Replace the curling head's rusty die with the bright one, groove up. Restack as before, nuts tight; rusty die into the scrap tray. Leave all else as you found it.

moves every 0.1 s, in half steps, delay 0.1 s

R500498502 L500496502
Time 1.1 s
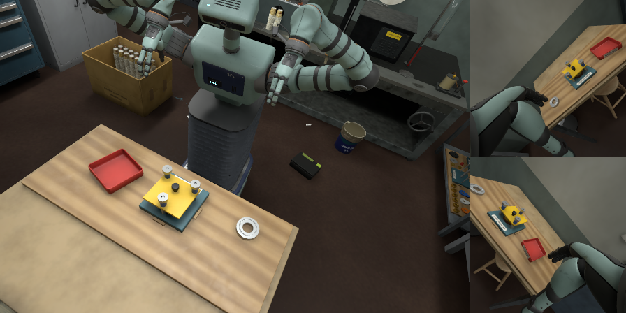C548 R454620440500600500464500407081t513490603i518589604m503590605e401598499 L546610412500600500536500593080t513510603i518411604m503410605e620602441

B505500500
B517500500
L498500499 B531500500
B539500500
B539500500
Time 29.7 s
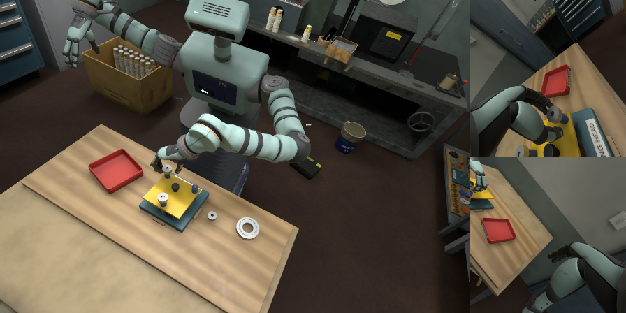C548 R404620438500600500463500407081t513490603i518589604m503590605e383613517 L475656364500600500600500497029t513481605i521438606m505440606e563636385

L479496548m500501500
L500494578498500500500
L523494573
L532496515
L528498452
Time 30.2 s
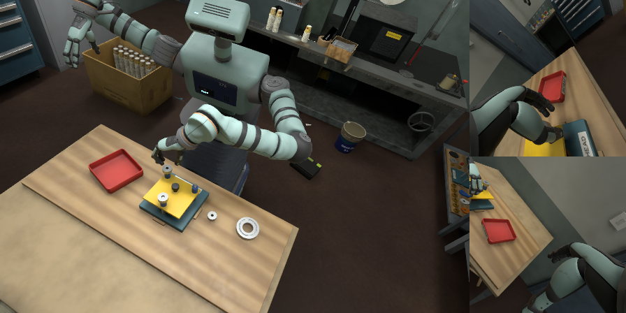C548 R404620439500600500464500407081t513490603i518589604m503590605e383613517 L477656376500600499600500497028t512481605i520440606m505441605e568635386

L504498423
L484500426m498507498
L477500483m499505499
L479498548m500501500
L500494578e519490502
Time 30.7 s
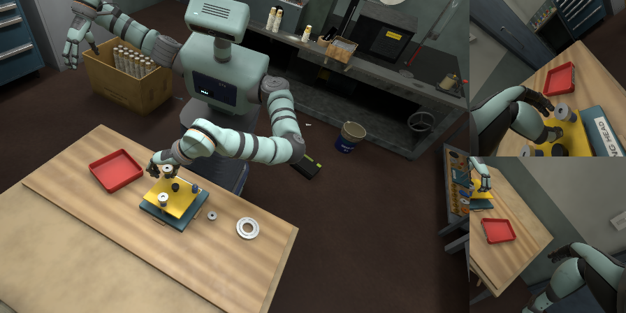C548 R404620437500600501464500407081t513490603i518589604m503590605e383613517 L473657368500600500600500497028t511482605i520440606m505441605e562636385

L523494573
L532496515
L528498452
L504498423
L484500426m498507498
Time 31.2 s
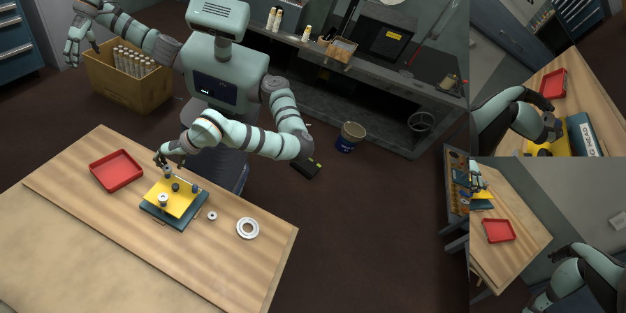C548 R404620439500600500463500407081t513490603i518589604m503590605e383613517 L476656369500600500600500496032t513481605i522435606m506436606e566635385

L477500483500500500500
L479496548
L500492578
L523494573
L532496515
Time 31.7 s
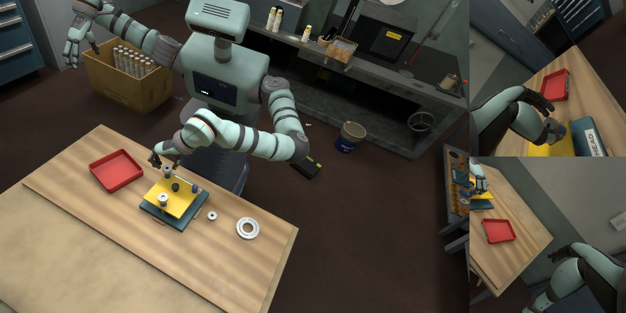C548 R404620438500600500464500407081t513490603i518589604m503590605e383613517 L475656377500600499600500496028t512482605i520440606m505441605e567634385

L527498450
L504500423
L484502426
L477500483
L479496548m500501500
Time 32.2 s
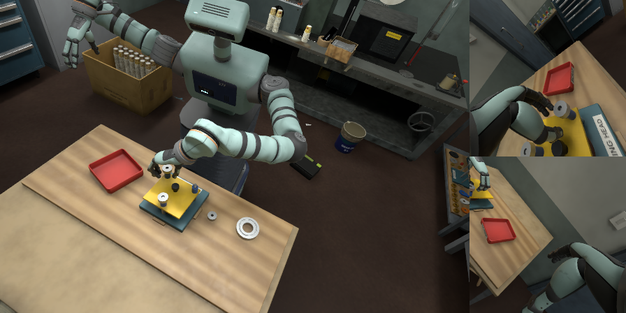C548 R404620437500600501464501407081t513490603i518589604m503590605e383613517 L474656365500600501600500496028t513481605i520440606m505440605e562636385

L500492578
L523494573
L532496515
L527498450
L504500423
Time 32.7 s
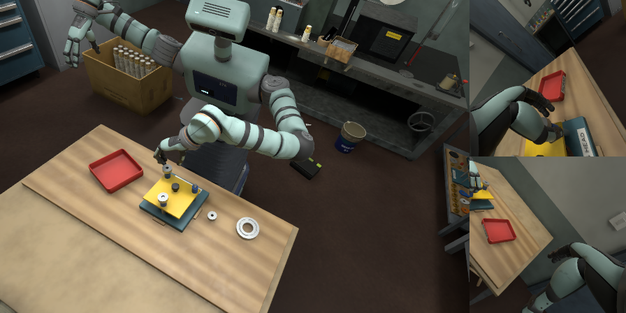C548 R404620439500600500464500407081t513490603i518589604m503590605e383613517 L477655375500600500600500496029t512481605i520440606m506438606e568635386

L484502426
L477500483m499505499
L479496548m500501500
L500494578
L521494573t502499500
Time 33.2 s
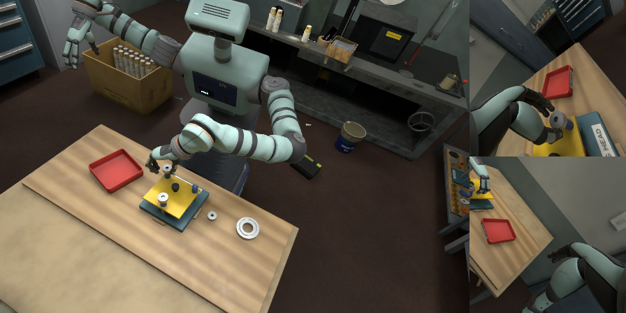C548 R404620438500600500464500407081t513490603i518589604m503590605e383613517 L473656373500600500600500496030t512483605i520440606m505441605e564635385

L520498514
L508500457
L500502457
hold
hold
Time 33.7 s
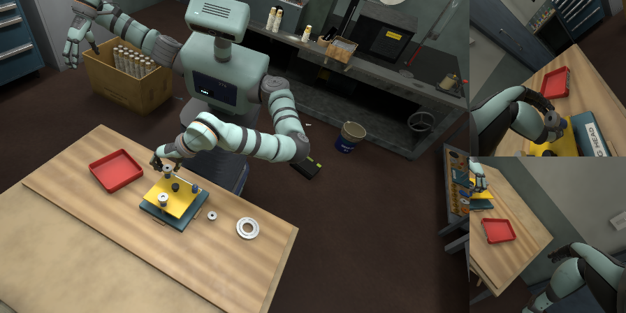C548 R404620438500600500463500407081t513490603i518589604m503590605e383613517 L475656370500600500600500496028t513481605i520440606m506440605e565635385

hold
hold
hold
L500498500500492500500t500496500i500504500
L500496502500480500500t500496499i500503499m500502499
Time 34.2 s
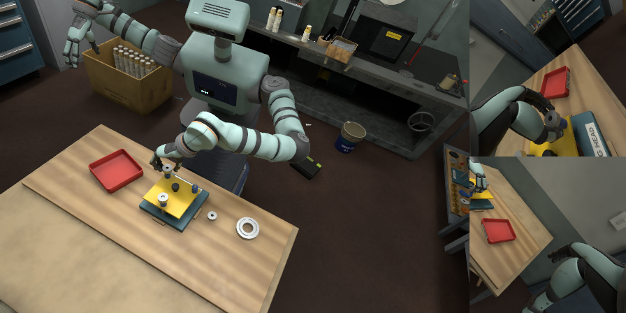C548 R404620438500600500464500407081t513490603i518589604m503590605e383613517 L475656370500600500600500499027t513480605i520441606m506440605e565635385

L501496504500452500500t500492498i499504499m500504499
L502496501500422500500t501490497i499505498m500506498
L502496501498410500500t501492498i499505499
L502496501498408500500t500492498
L502496501500406502500
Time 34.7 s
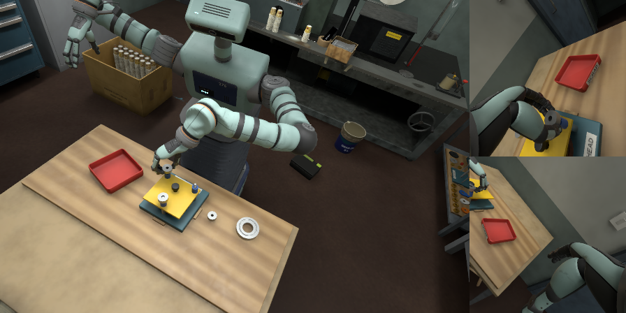C548 R404620438500600500463500407081t513490603i518589604m503590605e383613517 L475656370501600500583500555021t514476604i520443605m506442605e568628387

L502496501500406502500
L502496501500406500500
L502494501500408500500
L502494501498408500500
L504496501498406500500
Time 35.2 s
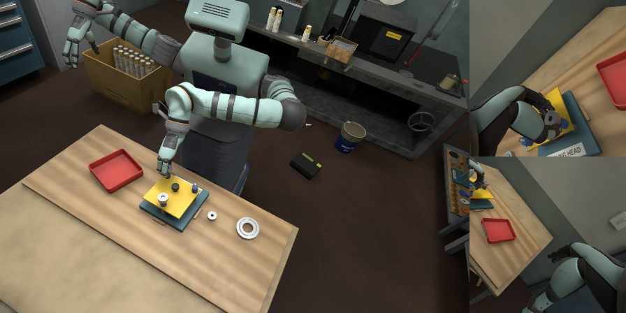C548 R404620438500600500463500407081t513490603i518589604m503590605e383613517 L474656371501600500501500600021t514476604i520443605m506443604e550608393

L504496501498406500500
L504496501498406500500
L504496501500408500500e407468559
L504492501500416500500e412478562
L505468503498456500500e450482543
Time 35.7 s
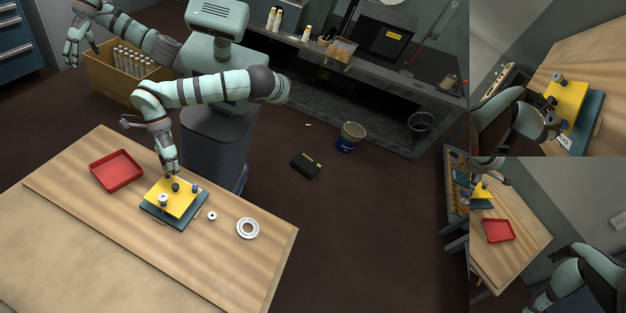C548 R404620438500600500463500407081t513490603i518589604m503590605e383613517 L474656370501600501430500571021t514477604i520444605m506444604e531598405

L500452508499502502500t499490498i500504499
L491464523500544502500
L481490540500572500500
L471522550500580498500
L464550556500578500500
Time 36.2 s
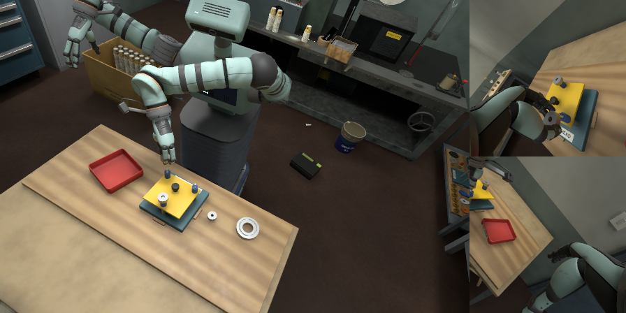C548 R404620438500600500464500407081t513490603i518589604m503590605e383613517 L470652378501600499457501590020t512477604i520444605m506443604e533593408

L467572551502572501500
L475582543502564501500
L485584530500556502500e511572452
L494578520500546502500e518574453
L500558510502528501500e509554469
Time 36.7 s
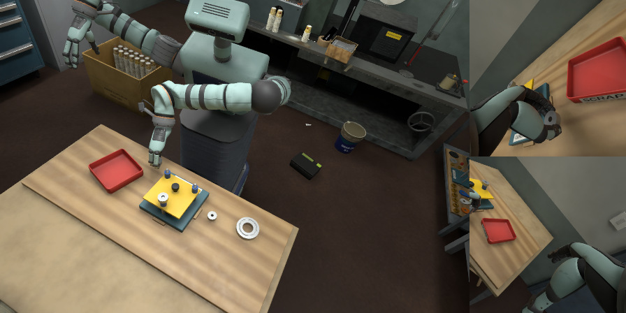C548 R404620438500600500464500407081t513490603i518589604m503590605e383613517 L464673388500600499513501599020t512476604i520444605m506443604e538608396

L501534504
L500518502500502500500
hold
L504498501
hold
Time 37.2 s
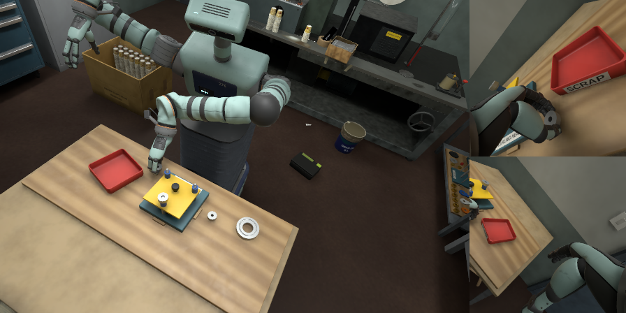C548 R404620438500600500464500407081t513490603i518589604m503590605e383613517 L463678388500600499518500598020t512476604i520444605m506443604e538612395

Lt501493498i499503499m500503499
Lt500498500i500501500m500501500
Lt500501500i500499500m500499500
Lt500501500i500499500m500499500
Lt500502500i500498500m500498500
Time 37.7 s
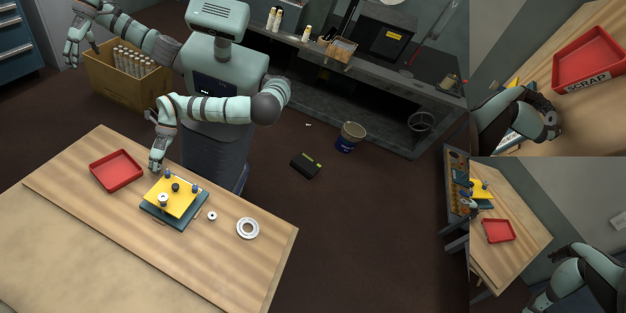C548 R404620438500600500464500407081t513490603i518589604m503590605e383613517 L463678388500600500518500598023t512478604i520443605m506441605e538612395

Lt500502500i500497500m500497500
Lt500506500i500495500m500495500
Li500495500
Lm500498500
hold
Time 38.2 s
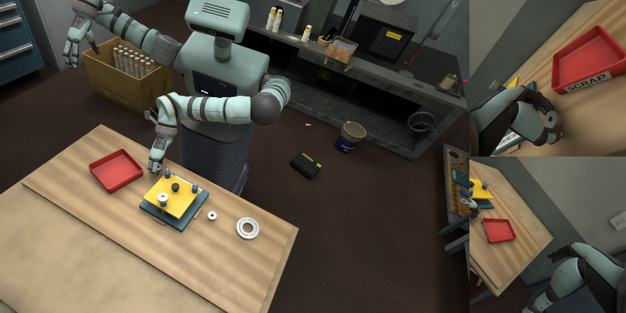C548 R404620438500600500464500407081t513490603i518589604m503590605e383613517 L463678388500600500518500598034t512484604i520437605m506437605e538612395

L502492501m500500501
L502464500500506500500t501501500
L503432495500516500500
L508412484500544500500
L515406468502572500500
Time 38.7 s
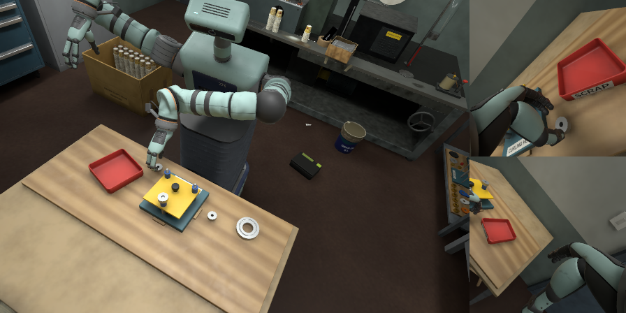C548 R404620438500600500464500407081t513490603i518589604m503590605e383613517 L464666386500600500534500594035t513485604i520437605m506436606e545609394

L522414445502584500500
L526426428500586500500
L529440415500584502500
L530452409500584502500
L532466408498586500500
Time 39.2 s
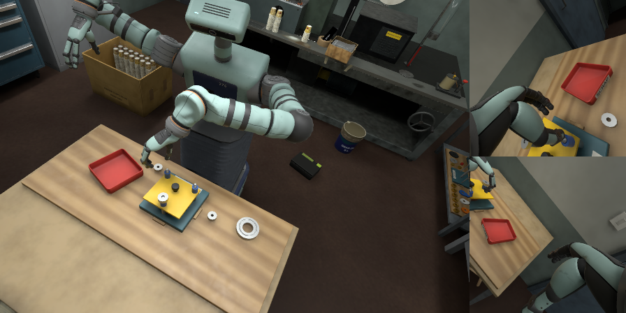C548 R404620438500600500464500407081t513490603i518589604m503590605e383613517 L470647366500600501591499541035t513485604i520437605m506436606e562621388

L531480413498588500500
L526498426500586500500
L520512444500582500500
L513528466498570500500
L507544484496552501500e408514518
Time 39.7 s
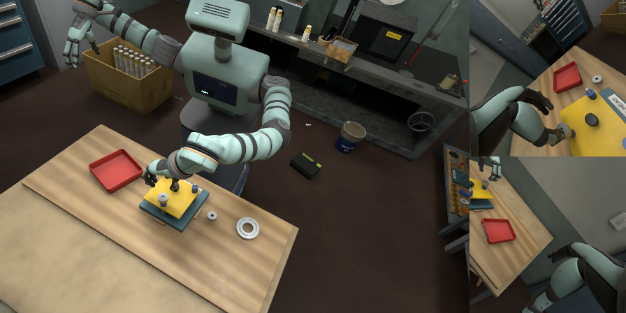C548 R404620438500600500464500407081t513490603i518589604m503590605e383613517 L476649347499600501594501467035t513485604i520437605m506436606e543627388

L505546495496530499500e441522512
L505538503497512497500e476524504
L505520505
hold
hold
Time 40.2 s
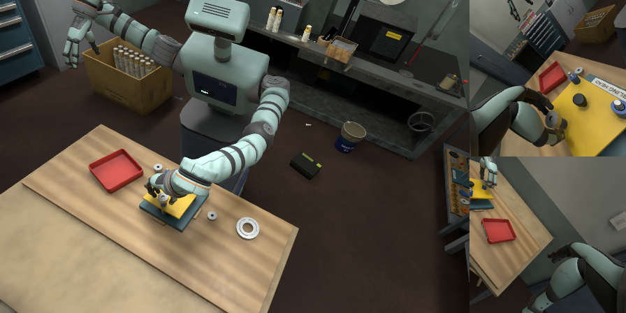C548 R404620438500600500464500407081t513490603i518589604m503590605e383613517 L476657346500600500589500454035t513485604i520437605m506436606e538632389

hold
L503498503
Lt500498500i500502500m500502500
Lt500495500i500505500m500506500
hold
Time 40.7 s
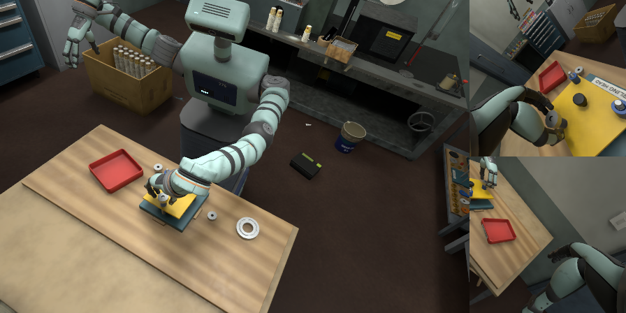C548 R404620438500600500463500407081t513490603i518589604m503590605e383613517 L476657346500600500589500454032t513483604i520438605m506439606e537632389

Lt500496500i500505500m500506500
Lt500496500i500505500m500504500
Lt500496500m500501499
Lt500499500i499501500m499502499
Lt500493498i499503499m499505498
Lt501486496i499507498m499509497
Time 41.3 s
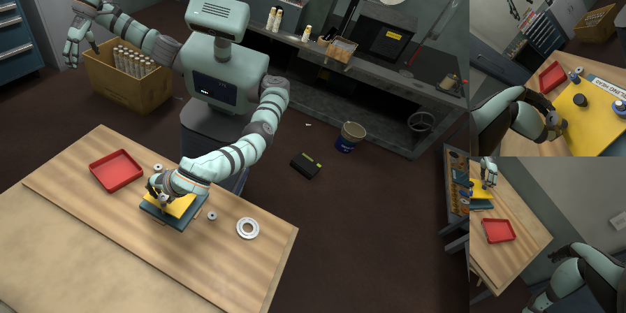C548 R404620438500600500463500407081t513490603i518589604m503590605e383613517 L476657346500600500589500454023t513479605i520443606m505443605e537632389

Lt501484495i499509497m500509496
L505498505500498500500i499509498m500510497
L505498505500472500500t501485496
L505498505500442500500
L507498504500426502500t501484495
L505500503500422502500
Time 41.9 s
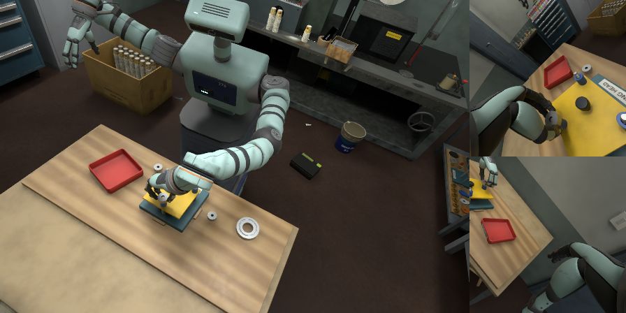C548 R404620438500600500464500407081t513490603i518589604m503590605e383613517 L476657347501600500598499481020t512477604i520445605m505444606e551637386

L505500503500422502500
L505498503500424502500t503486496
L504498501500448502500
hold
L505498503500496500500
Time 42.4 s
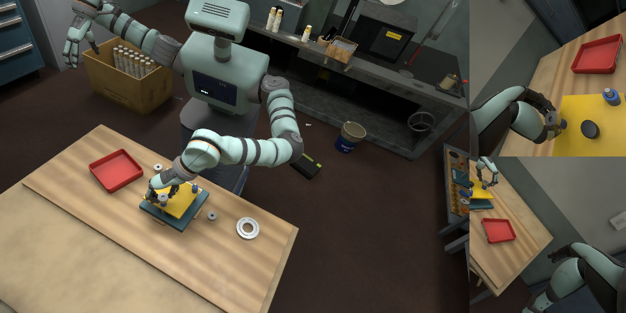C548 R404620438500600500463500407081t513490603i518589604m503590605e383613517 L476657347500600500592500539019t512476604i521445605m505443606e561636385

Lt503487496
Li498507498
L504498501t503489497i498506498m500509497
L495498497t501496499i499503499m500504499
L485498495500502498500t499500500i501500500m500499500
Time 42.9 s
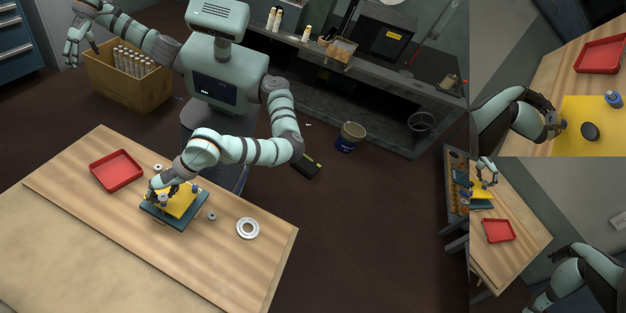C548 R404620438500600500464500407081t513490603i518589604m503590605e383613517 L476657347499600500592500540020t513477604i520445605m506444606e560635385

L483498523t499499499i501498500
L491498556500502500500t500497499i501496500m500496500e515494501
L518498531500504500500t500499499i500496500m500496500e531496501
L544494479t500502500i500497500
L540496441t501502501
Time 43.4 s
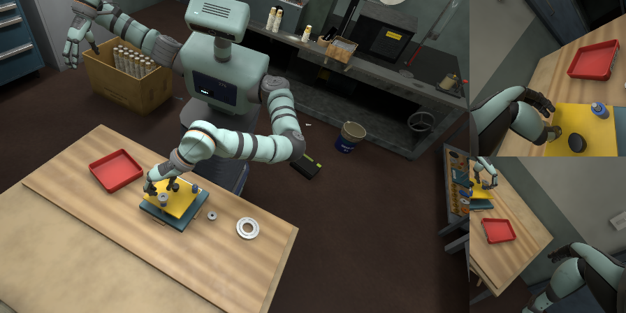C548 R404620438500600500464500407081t513490603i518589604m503590605e383613517 L476657351500600500593500538026t512479604i521442605m506439606e564634385

L521498423500502500500
L493500463500502500500i498504500m499506499
L464498523500502500500
L466494566498502500500m500501500
L488494579498502500500
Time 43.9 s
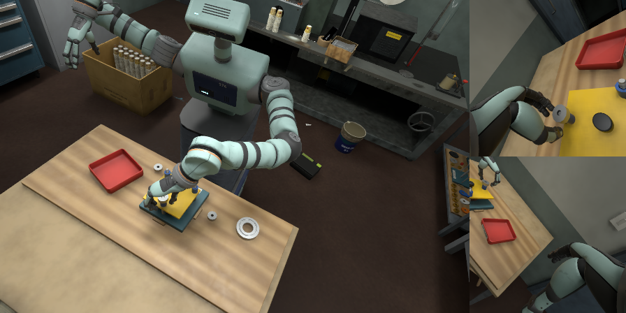C548 R404620437500600500464500407081t513490603i518589604m503590605e383613517 L474657345500600500593500536030t510483605i520440606m505440606e559635385

L519496539500502500500
L544498477502504500500
L536498436
L518498420500502500500
L491500461m499507498
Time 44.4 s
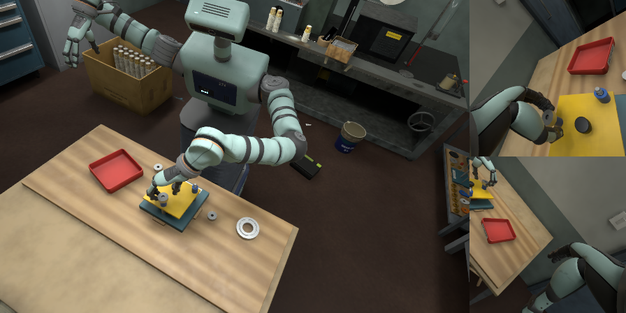C548 R404620439500600500463500407081t513490603i518589604m503590605e383613517 L478656347500600500594500533033t513481605i522437606m507435607e562635385

L465498525498502500500m499502499
L471494567498502500500
L492494580500502500500m500499500
L519496539
L543498475500502500500
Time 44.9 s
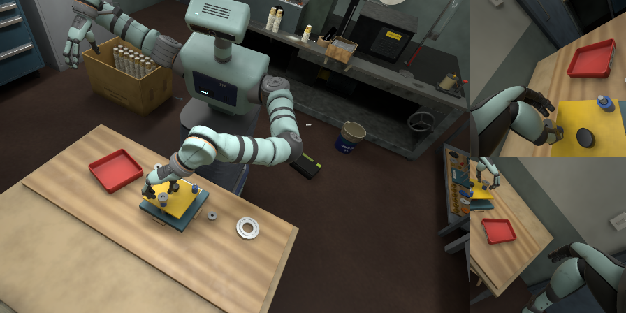C548 R404620438500600500464500407081t513490603i518589604m503590605e383613517 L474657353500600500595500531028t512482605i520440606m505441605e562635385

L534498434500504500500
L514500419m499505499
L489500463500500500500m499507499
L468496528500502500500m500502500
L473494568
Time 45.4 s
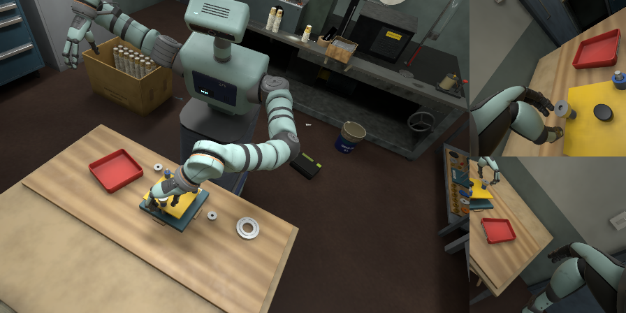C548 R404620437500600500463500407081t513490603i518589604m503590605e383613517 L477657341500600500596500529028t513481605i520440606m506440605e557636385

L496494579500502500500
L521496536e533500500
L541498474500502502500e518500500
L531498433500504502500
L512500419
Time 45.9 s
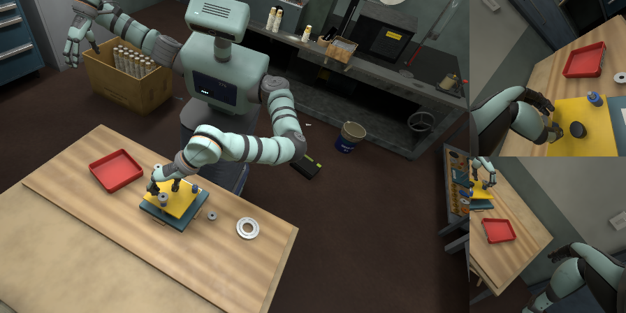C548 R404620438500600500463500407081t513490603i518589604m503590605e383613517 L478656349499600500596501526032t513481605i520440606m507433607e561635385

L489502463500502498500m498506498
L468498528i499503499m499502499
L475494568498502500500
L499494581m500499501
L523496538500502500500
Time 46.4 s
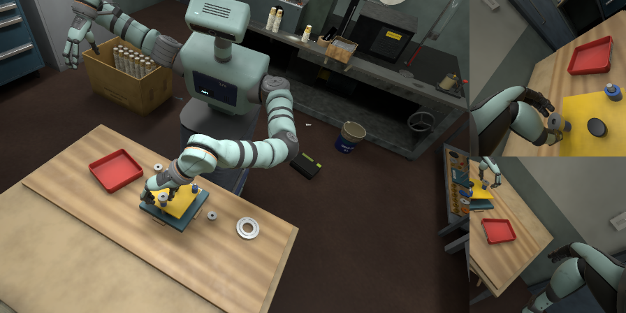C548 R404620438500600500464500407081t513490603i518589604m503590605e383613517 L474657350500600499597500524029t511483605i520441605m505441605e560635385

L541496472502502500500
L529498431502502501500
L508500420500502500500m499506498
L487500464
L468498530500502500500
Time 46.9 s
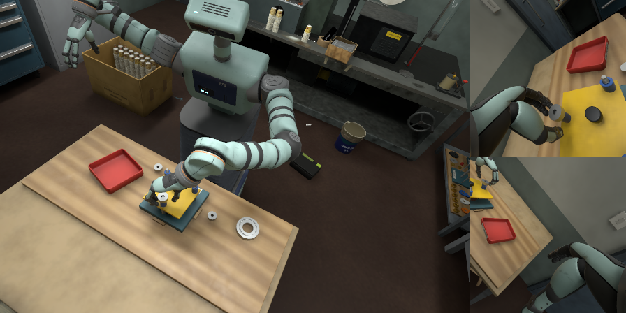C548 R404620438500600500463500407081t513490603i518589604m503590605e383613517 L477656341500600501598500522028t513481605i520439605m505440605e556636385

L478494571
L502494580498502500500m500499500
L525496535500504500500
L538498470
L525498430502502500500
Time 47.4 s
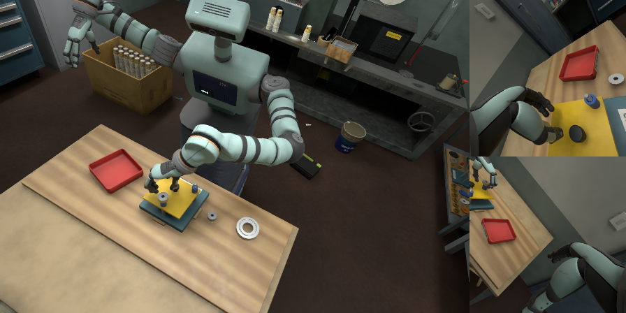C548 R404620438500600500464500407081t513490603i518589604m503590605e383613517 L476656353500600499598500520028t512481605i520441605m505440605e562636385

L505500419500502500500m499505500
L486502466i499504500m500506499
L469498534498502500500m500502500
L482492572
L504494579498502500500e543500498
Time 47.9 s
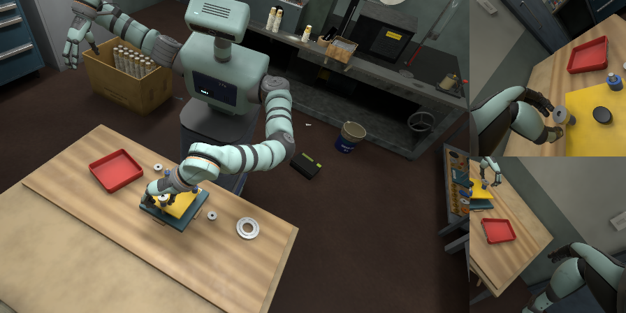C548 R404620437500600500464500407081t513490603i518589604m503590605e383613517 L474657344500600500599500517028t512481605i520440605m505441605e554636385

L525496535500504500500
L538498470
L522498429
L501500418500502500500
L484500467500502500500m499506499
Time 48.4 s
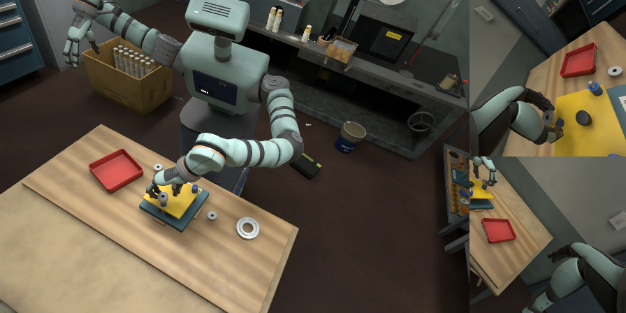C548 R404620438500600500463500407081t513490603i518589604m503590605e383613517 L477656344500600500599500514031t513481605i521436606m506438606e555635385

L471498534500502500500m500501500
L484494572
L509494580498502500500
L527496535
L535496467502502500500
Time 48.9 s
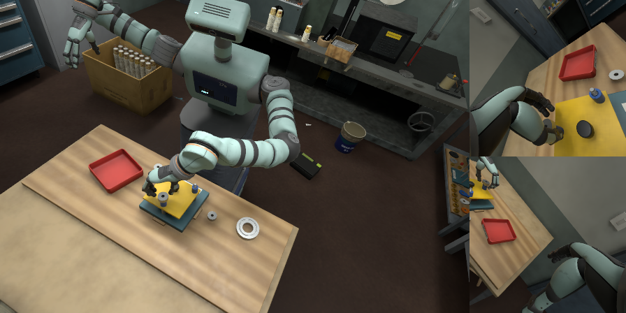C548 R404620438500600500464500407081t513490603i518589604m503590605e383613517 L475656353500600499599500512028t512482605i520440606m505440606e561636385

L520498429502504500500
L498500420
L482500467500502500500m499506498
L473498535m500502499
L488494573
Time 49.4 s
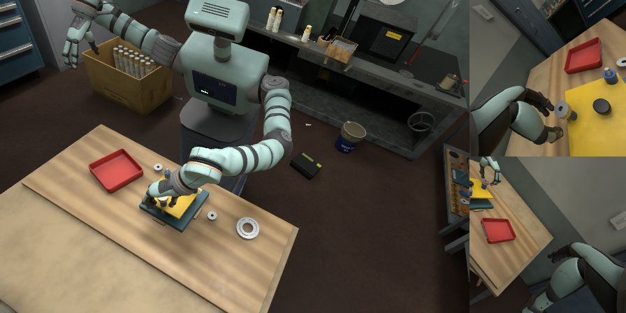C548 R404620438500600500463500407081t513490603i518589604m503590605e383613517 L476656341500600501600500509028t513481605i520440606m506440605e552635386

L510494578498502500500
L516496531
L513500466
L506500455
L504500481
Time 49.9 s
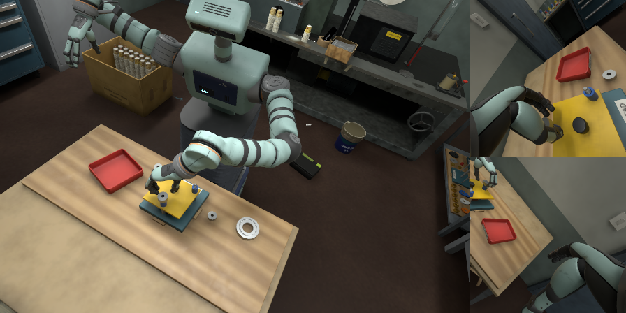C548 R404620438500600500463500407081t513490603i518589604m503590605e383613517 L476656348500600500600500508028t513481605i520440606m506440605e556637385

hold
hold
hold
hold
hold
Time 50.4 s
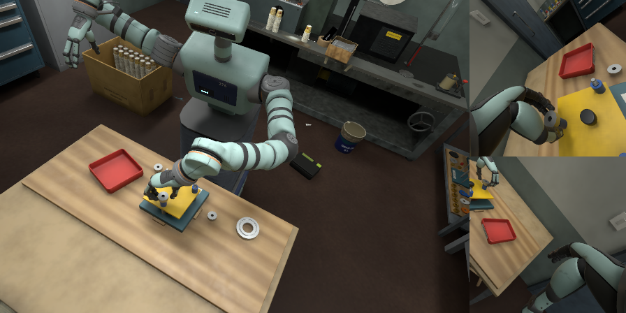C548 R404620438500600500464500407081t513490603i518589604m503590605e383613517 L476656347500600500600500508028t513481605i520440606m506440605e557637385

L502496501500492500500t500496500i500504500m499500500
L500494502500480500500t500496499i500503499m500501499e508490500
L500494502500448500500t501492498i499504499m500504499
L502496501500416500500t501489498i499505499m500506499
L504496501500404502500i499505499
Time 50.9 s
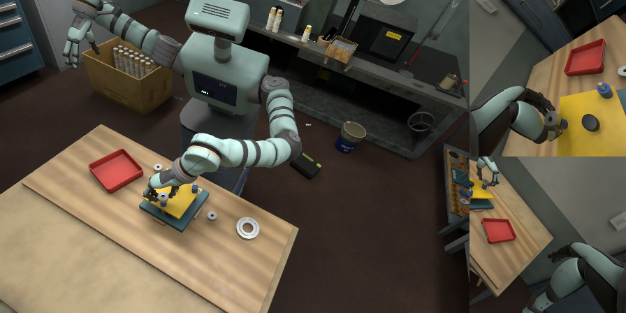C548 R404620438500600500464500407081t513490603i518589604m503590605e383614517 L476656347501600500593499537022t513477604i520443605m506442604e561632385

L502496501500402502500t500492498i499506499
L502496501500402500500
L502496501500402500500
L502496501498400500500
L504496501498400500500
